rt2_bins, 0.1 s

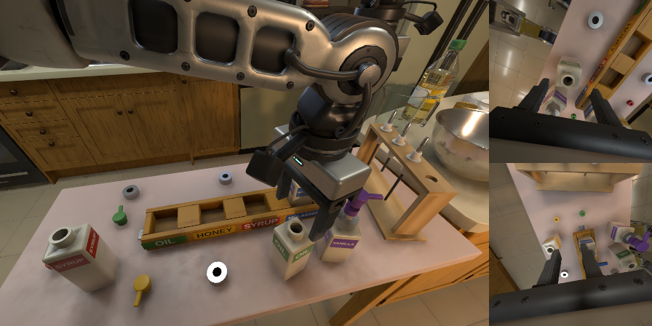R 460 -300 254, 0 0 -100, -100 0 0, 34. L 291 -137 171, 1 0 -100, 97 25 1, 72. Base. Camera 123 -18 424, 75 -16 -64, -21 -98 0

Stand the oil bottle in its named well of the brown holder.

0 128 128 128 128 128 128 177 127 128 127 128 128 128 89 128 128 128
